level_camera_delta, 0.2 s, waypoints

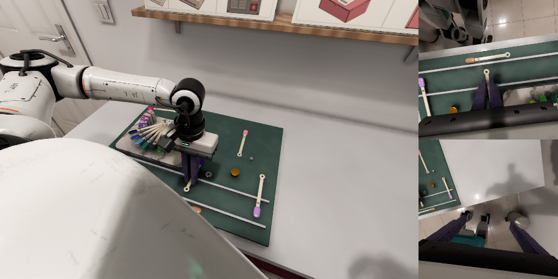R 286 200 1, 0 100 0, 73 0 -69, 128. L -53 468 292, -4 99 -12, -94 0 34, 8. Base. Camera 501, 0 72 69, 100 0 0

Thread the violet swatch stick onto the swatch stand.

L499488501501499499492 B500500500
